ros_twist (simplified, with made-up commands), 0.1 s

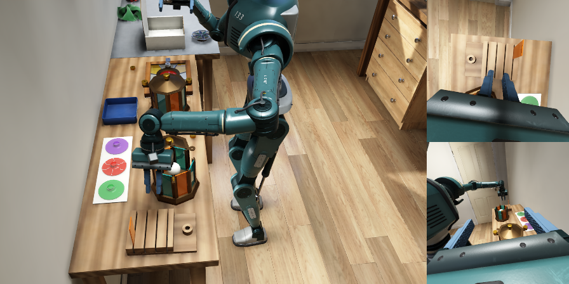R 347 -159 388, 3 100 -7, 100 -3 8, 110. L 418 583 171, 6 39 -92, 99 -14 1, 20. Base. Camera 286 1304 1033, -4 -73 -69, -100 6 0

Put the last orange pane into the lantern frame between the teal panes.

right_twist: {linear: {x: 0.000, y: 0.000, z: 0.000}, angular: {x: 0.00, y: 0.00, z: 0.00}}
right_gripper: {position: 0.110}
left_twist: {linear: {x: 0.144, y: 0.160, z: -0.007}, angular: {x: -0.05, y: -0.01, z: 0.21}}
left_gripper: {position: 0.020}
cmd_vel: {linear: {x: 0.000, y: 0.000}, angular: {z: 0.00}}
